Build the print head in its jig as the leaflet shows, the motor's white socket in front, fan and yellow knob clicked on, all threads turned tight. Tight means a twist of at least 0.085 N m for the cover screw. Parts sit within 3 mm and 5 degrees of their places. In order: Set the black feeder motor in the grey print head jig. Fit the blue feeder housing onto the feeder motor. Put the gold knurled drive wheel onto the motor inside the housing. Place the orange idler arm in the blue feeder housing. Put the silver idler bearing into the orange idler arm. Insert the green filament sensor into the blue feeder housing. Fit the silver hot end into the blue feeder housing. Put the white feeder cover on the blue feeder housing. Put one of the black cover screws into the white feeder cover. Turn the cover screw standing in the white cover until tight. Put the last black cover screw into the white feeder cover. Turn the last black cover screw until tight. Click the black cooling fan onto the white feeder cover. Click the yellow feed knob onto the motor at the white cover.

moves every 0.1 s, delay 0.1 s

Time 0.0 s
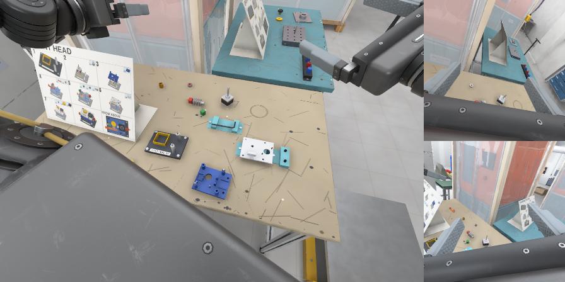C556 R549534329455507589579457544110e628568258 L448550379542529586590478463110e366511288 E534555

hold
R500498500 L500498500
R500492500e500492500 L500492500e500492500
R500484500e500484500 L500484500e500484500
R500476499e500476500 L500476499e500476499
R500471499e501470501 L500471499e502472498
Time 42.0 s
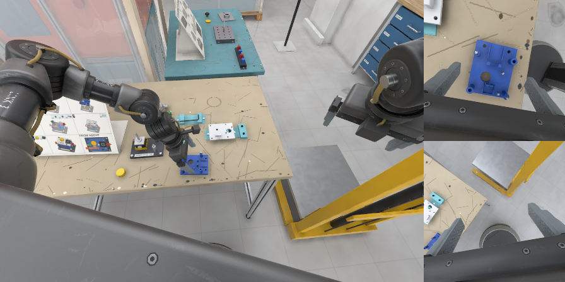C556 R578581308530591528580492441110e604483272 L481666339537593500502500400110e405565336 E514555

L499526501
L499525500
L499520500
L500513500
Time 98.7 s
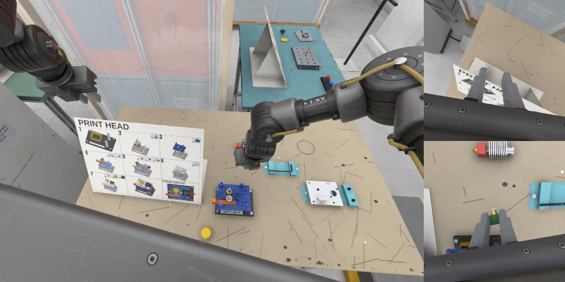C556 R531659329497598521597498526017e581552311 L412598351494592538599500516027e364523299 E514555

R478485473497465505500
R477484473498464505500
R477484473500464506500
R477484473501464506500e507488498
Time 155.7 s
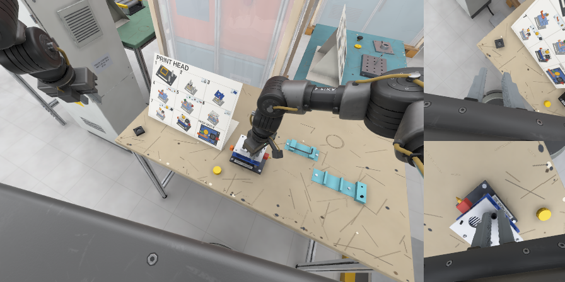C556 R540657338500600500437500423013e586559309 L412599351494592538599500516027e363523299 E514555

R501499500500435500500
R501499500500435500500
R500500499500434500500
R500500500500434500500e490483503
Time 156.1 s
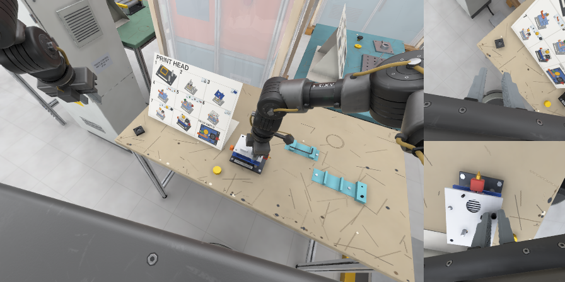C556 R540657338500600500518500402013e583552310 L412599351494592538599500516027e363523299 E514555

R501500500500434500500
R500499500500435500500e494488502
R500499500500435500500e500497501
R500500499500435500500e501500500
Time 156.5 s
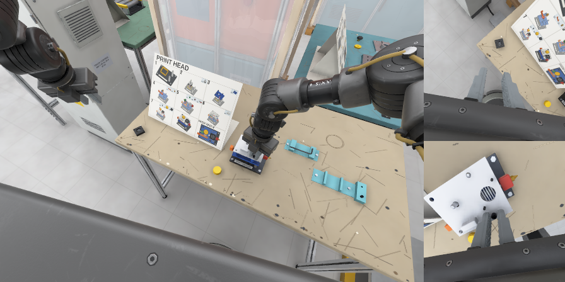C556 R541657338500600500587500450013e580548311 L412599351494592538599500516027e364523299 E514555

R501500500500434500500e501500500
R501500500500434500500e501500500
R500499500500435500500e500499500
R500500500500434500500e499499500
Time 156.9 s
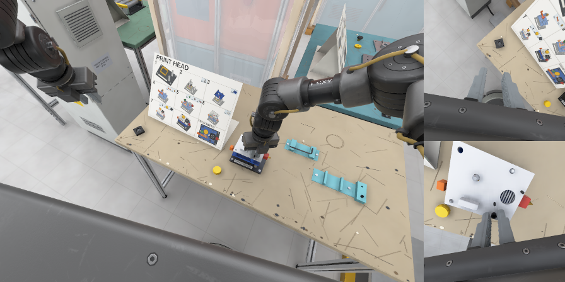C556 R541657338500600500597500524013e580548311 L412599351494592538599500516027e363523299 E514555

R500500500500434500500e499499500
R500500500500434500500e502502500
R500499500500435500500e501500500
R500499500500435500500e501500500
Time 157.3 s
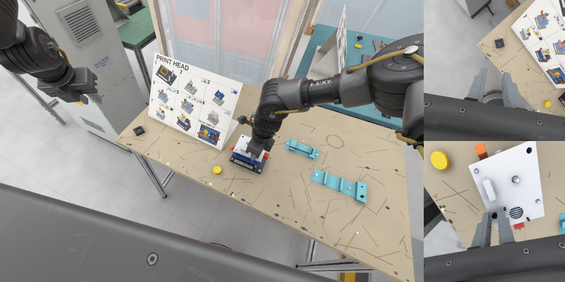C556 R541657338500600500535500594013e581548311 L412599351494592538599500516027e364523299 E514555

R500500500500434500500e497498500
R500500499499434500500e498500500
R500499500500434500500
R500499500500447500487
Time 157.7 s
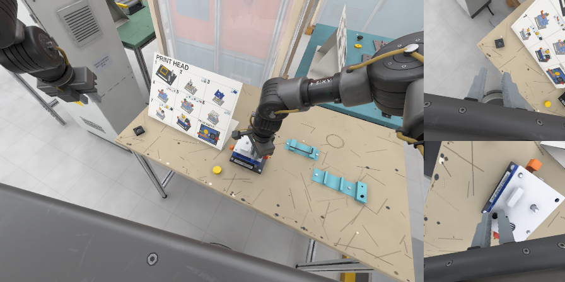C556 R541656338500600500451500587013e580547311 L412599351494592538599500516027e363523299 E514555

R500500500500470500500
hold
R500500499500499500500
R500500499500513500500
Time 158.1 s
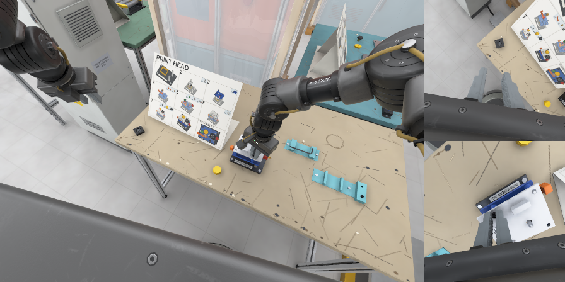C556 R541656338500600500429500571007e578545311 L412599351494592538599500516027e363523299 E514555

R500500499500536500500
R500500499500556500500
R500500499500565500500
R500500499500566501500
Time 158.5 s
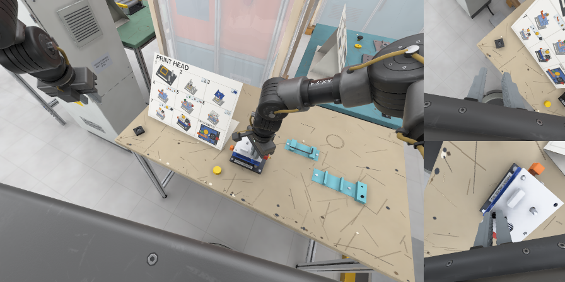C556 R541656338501600500471500596007e580548311 L412599351494592538599500516027e363523299 E514555

R500500499500566501500
R500500499500565500500
R500501499500565500500
R500501499500566500500
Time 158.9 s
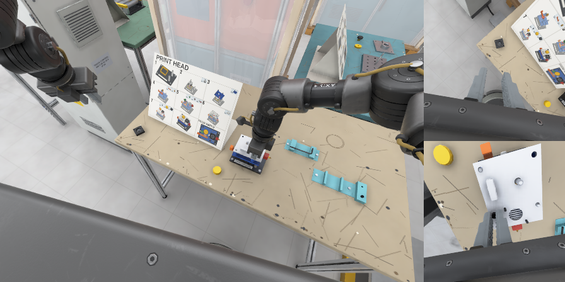C556 R541656338500600500564500577007e585557310 L412599351494592538599500516027e363523299 E514555

R500501499500565500500
R500501499500565500500e503514498
R500501499500565500500
R500501499500566500500e501506499
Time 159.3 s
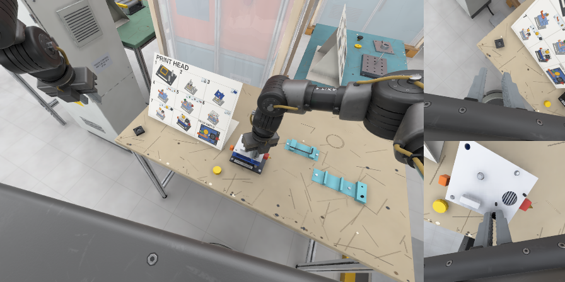C556 R541656338500600500600500501007e587562309 L412599351494592538599500516027e363523299 E514555

R500501499500566500500
R500501499500565500500e501500499
R500501499500565500500e500499500
R500501499500566500500e500498500
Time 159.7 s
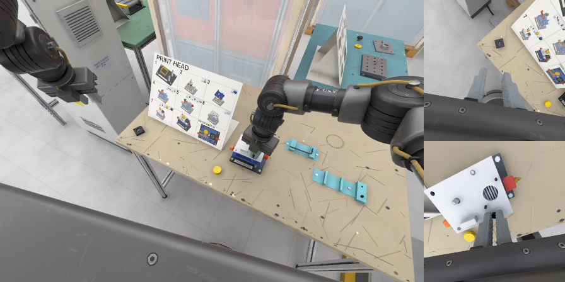C556 R541657338500600500573500432007e587564308 L412599351494592538599500516027e363523299 E514555

R500501499500565500500e500500500
R500501499500565500500e501501499
R500501499500565500500e501499499
R500501499500565500500e501502499
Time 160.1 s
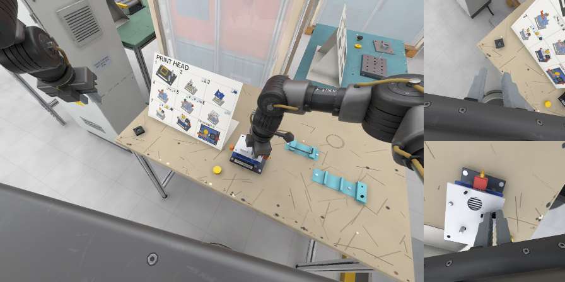C556 R541656338500600500484500401007e587563308 L412599351494592538599500516027e363523299 E514555

R500501499500565500500e501500499
R500501499500566500500e501502499
R500501499500565500500e499500500
R500501499500566500500
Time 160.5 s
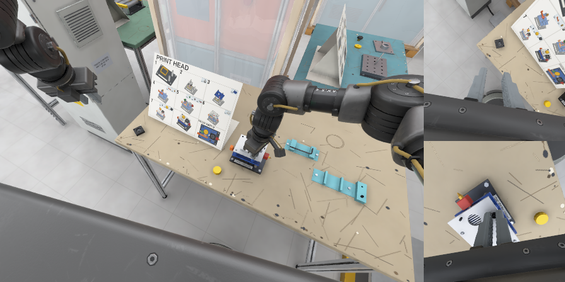C556 R541656338500600500415501448007e587563308 L412599351494592538599500516027e363523299 E514555

R500501499500566501500e502511498
R500501499500553501500
R500501499500530501500
hold
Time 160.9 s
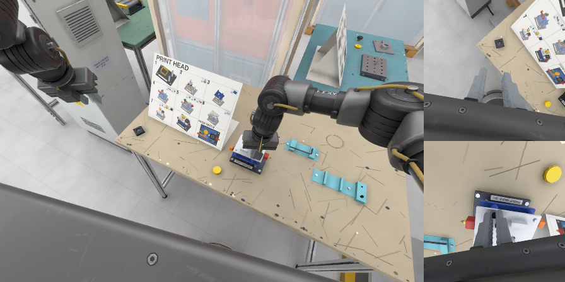C556 R540657338500600501401500514007e588567308 L412599351494592538599500516027e363523299 E514555

hold
hold
R500501499499499500510
R500501499499499500505
hold
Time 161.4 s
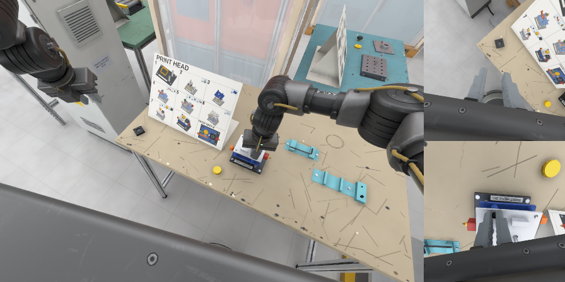C556 R541657338500600500401500515017e588567308 L412599351494592538599500516027e363523299 E514555

hold
hold
hold
R500499500501487500500
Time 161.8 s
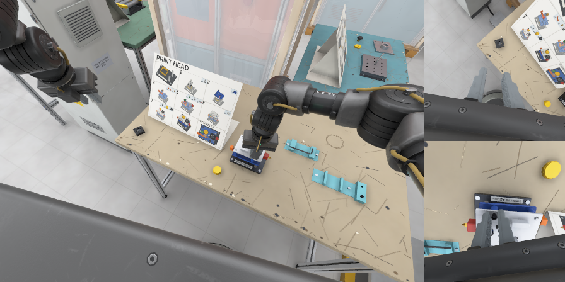C556 R541657338500600500401500514012e588567308 L412599351494592538599500516027e363523299 E514555

R500499500500464500500
R500499500500445500500e498484503
R500500500500436500500
R500500500500434500500
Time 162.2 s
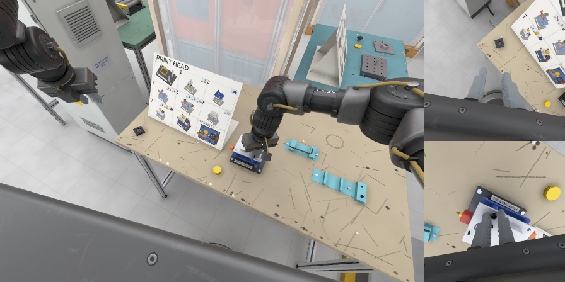C556 R540657338500600500406500466012e587564308 L412599351494592538599500516027e363523299 E514555

R500500499500434500500
R501499499500434500500e495483503
R501499500500435500500
R500499500500435500500
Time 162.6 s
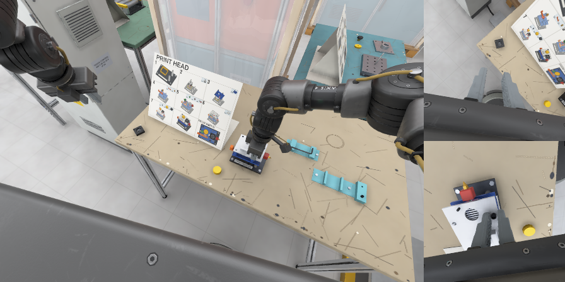C556 R541657338500600500466500406012e586559309 L412599351494592538599500516027e363523299 E514555

R500500500500435500500e491482503
R500500499500434500500
R501499500500434500500
R500499500500435500500
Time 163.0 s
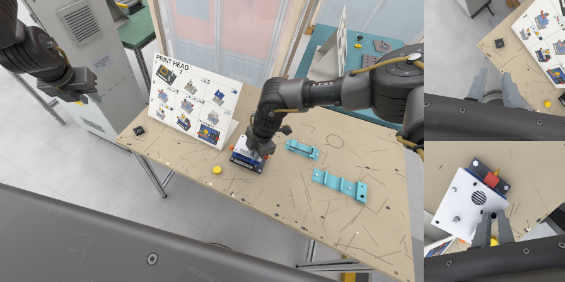C556 R541656338500600500550500413012e583551310 L412599351494592538599500516027e364523299 E514555

R500500500500435500500e492491501
R500500500500434500500e498497501
R501500500500435500500e502501500
R501500500500434500500e501500500
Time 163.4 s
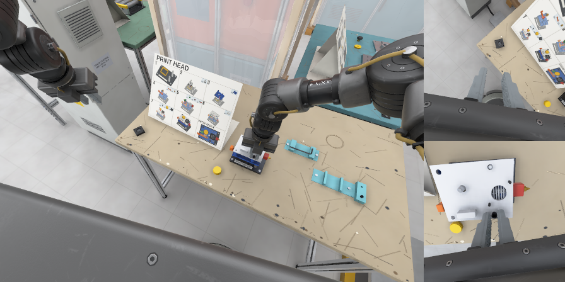C556 R541657338500600500598500481012e580548311 L412599351494592538599500516027e364523299 E514555

R501500500500434500500e499499500
R500499500500435500500e499499500
R500500500500435500500e499500500
R500500499500435500500e501500500
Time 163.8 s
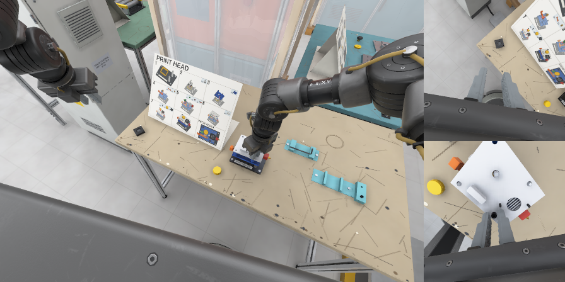C556 R541657338500600500578500563012e580548311 L412599351494592538599500516027e363523299 E514555

R500499500500435500500e502501500
R500499500500435500500e501500500
R500500500500434500500e499500500
R500500500500434500500e501501500
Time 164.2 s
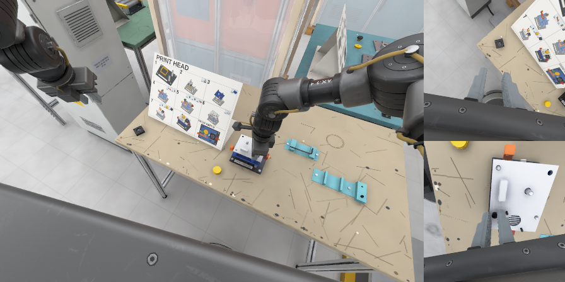C556 R541656338500600500492500600012e580548311 L412599351494592538599500516027e363523299 E514555

R500500500500435500500
R500500500500448500487
R500499500500470500500
hold
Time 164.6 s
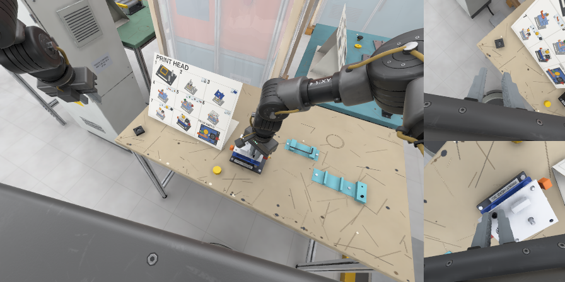C556 R541656338500600501430500572008e579545311 L412599351494592538599500516027e363523299 E514555

hold
R501500500500514500500
R501500500500537500500
R500501500500556500500
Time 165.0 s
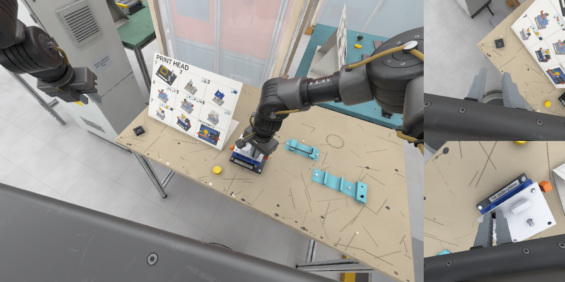C556 R541656338500600500444500583007e580547311 L412599351494592538599500516027e364523299 E514555

R500501499500565500500
R500500499500566500500
R500500499500566500500
R500500499500565500500
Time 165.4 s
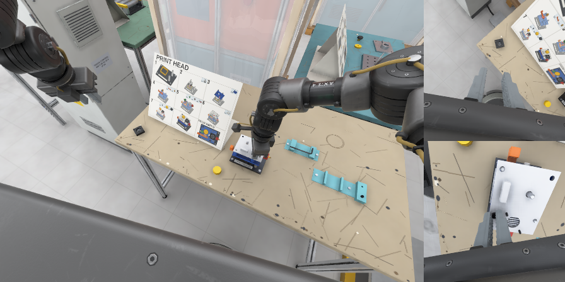C556 R540656338500600500516500599007e583552310 L412599351494592538599500516027e363523299 E514555

R501500499500566500500
R500500499500566500500
R500500499500566500500
R500500500500566500500
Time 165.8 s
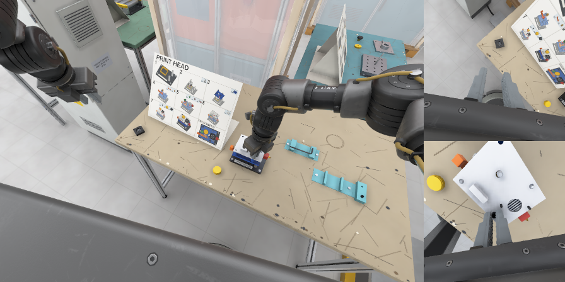C556 R541656338500600500591500541007e587561309 L412599351494592538599500516027e363523299 E514555

R500500500500566500500e503506498
R500501500500566500500
R500500500500566500500e500499500
R500500500500566500500e500502500
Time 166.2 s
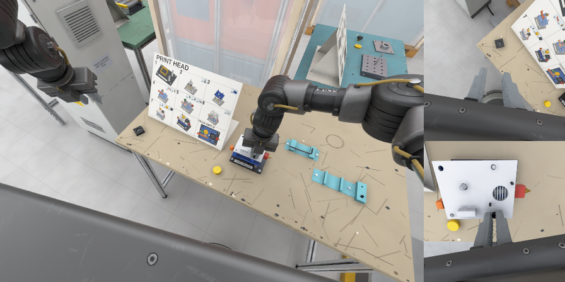C556 R541657338500600500590500457007e588564308 L412599351494592538599500516027e364523299 E514555

R500500500500566500500e500498500
R500500499500565500500e499499501
R500500499500566500500e500501500
R500500499500566500500e500499500
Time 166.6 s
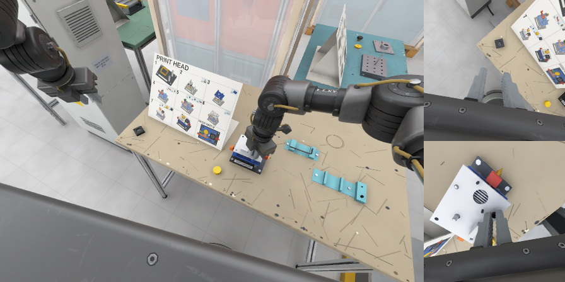C556 R541657338500600500536500407008e588563308 L412599351494592538599500516027e363523299 E514555

R500500499500567500500e498501501
R501500499500567500500e497498502
R501500499500566500500
R501500499500565500500e500501500
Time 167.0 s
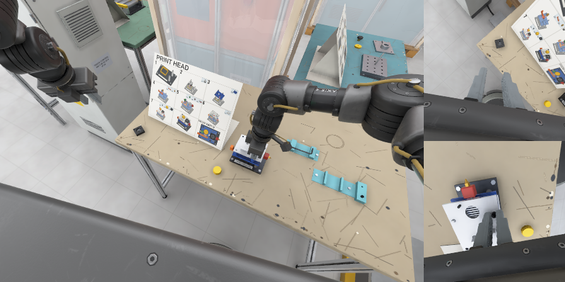C556 R541657338500600501441501419008e588563308 L412599351494592538599500516027e364523299 E514555

R500500499500566500500e499501500
R500500499500554500500e498495501
R500500499500530500500
R500500500500510501500
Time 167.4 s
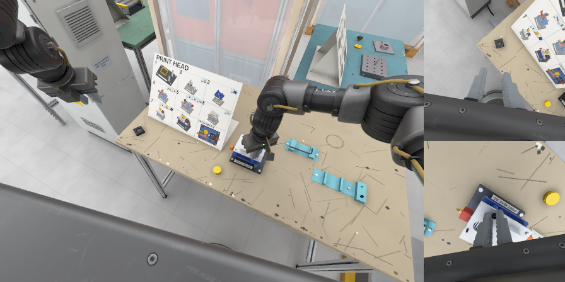C556 R541657338500600501403501474008e587563309 L412599351494592538599500516027e364523299 E514555

hold
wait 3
R500501500
hold
hold
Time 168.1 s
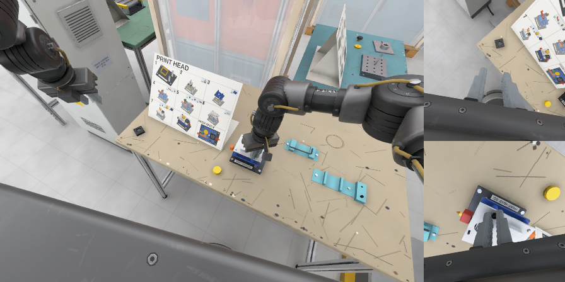C556 R541657338500600500403500475008e588563308 L412599351494592538599500516027e364523299 E514555

R500501500500514500500
R500501500500526500500
R500501500500523500500
R500501500500511500500
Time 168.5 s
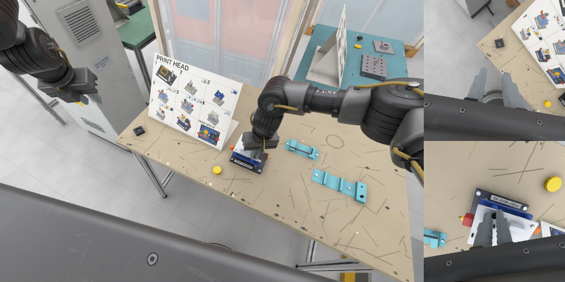C556 R540657338500600500400500498008e588565308 L412599351494592538599500516027e363523299 E514555

hold
hold
R500501499500500500510
R500501499500500500506
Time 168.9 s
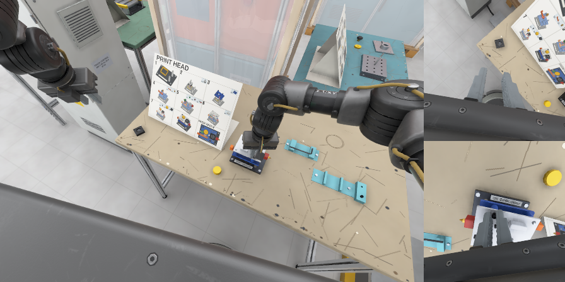C556 R540657338500600501400500500012e588565308 L412599351494592538599500516027e363523299 E514555

hold
hold
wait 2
R501494500
R502489500500498500500
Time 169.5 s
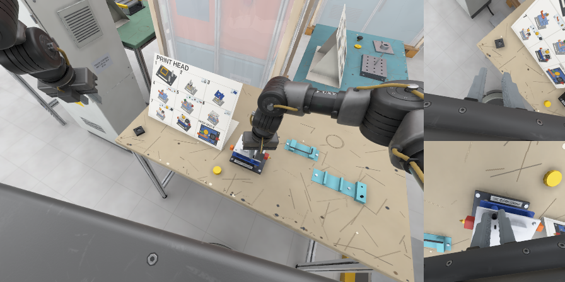C556 R540657338500600501400500500014e588566308 L412599351494592538599500516027e363523299 E514555

R512486497500492500500e511485500
R524488492499483500507
R538494487499474500500
R547501484500468500500
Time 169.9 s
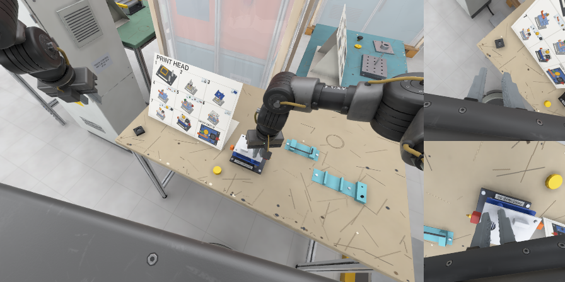C556 R547652336500600500401500486021e596560306 L412599351494592538599500516027e364523299 E514555

R553506483500464500500
R553506483500463500500
R553506483500463500500e542491478
R552506482500464500500e540491477
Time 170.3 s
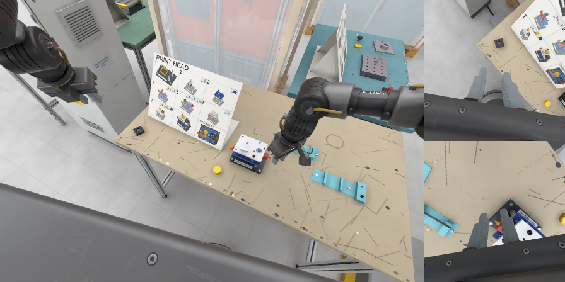C556 R563654331500600500415500448021e609558301 L412599351494592538599500516027e363523299 E514555

R551505483499464500500e536491477
R552505483499463500500e536493473
R552505483500463500500e533492474
R553507482500463500500
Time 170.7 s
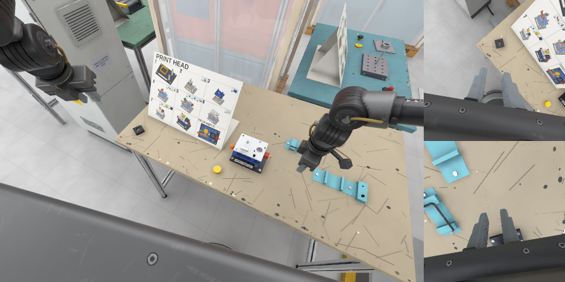C556 R583655324500600500449500414021e624554292 L412598351494592538599500516027e364523299 E514555

R553508482500463500500
R552504484500464500500
R552505483500464500500e528502467
R552506483500463500500e526504467
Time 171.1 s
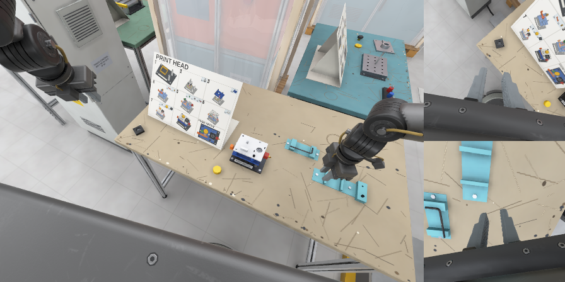C556 R603657318500600500495500400021e636552281 L412598351494592538599500516027e363523299 E514555

R552507482500463500500e525508465
R552507483500463500500e521505468
R552506483500464500500e520508466
R549505484501465500500e516503472
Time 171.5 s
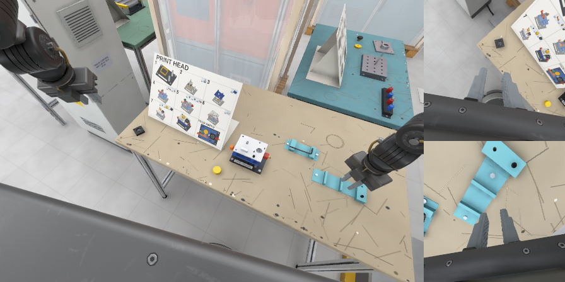C556 R623661311500600500542500409021e645555268 L412599351494592538599500516027e363523299 E514555

R540505486500471500500
R529503491500479499500
R516502495500489499500
hold
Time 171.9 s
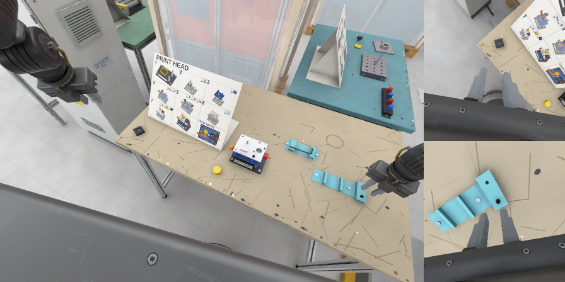C556 R640663306500600500575500434021e650555259 L412599351494592538599500516027e363523299 E514555

R500499500500499500500
hold
hold
R500514500
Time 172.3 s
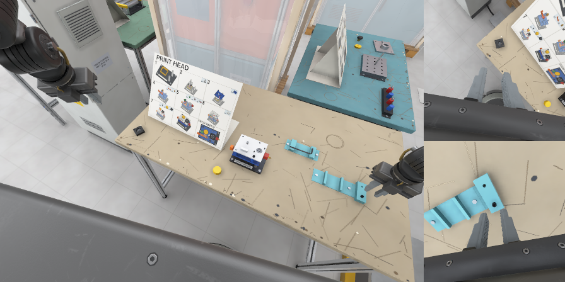C556 R641663306500600500576500436021e651555259 L412599351494592538599500516027e363523299 E514555

R500528501
R500534500
R500528501e496524501
R500517500501500500500e499517497
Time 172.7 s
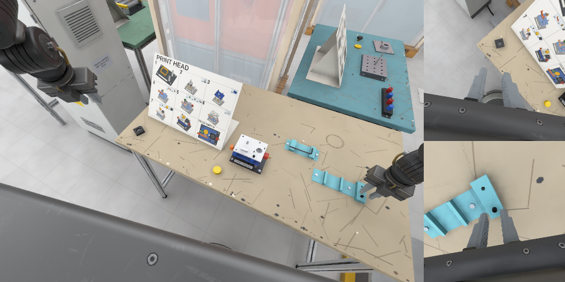C556 R641671306500600499576500435021e649560261 L412599351494592538599500516027e363523299 E514555

hold
hold
hold
R500500500500500500479
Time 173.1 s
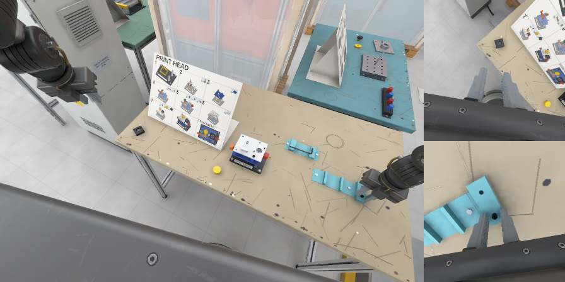C556 R641675306500600500576500435021e648564261 L412598351494592538599500516027e363523299 E514555

hold
hold
hold
hold
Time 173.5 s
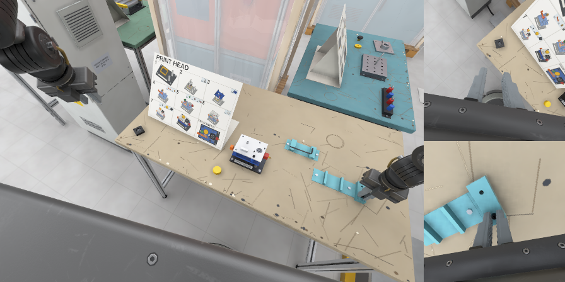C556 R641675306500600500576500435009e649564260 L412599351494592538599500516027e363523299 E514555

hold
R500495500
R500490500
R500487500
R497486501
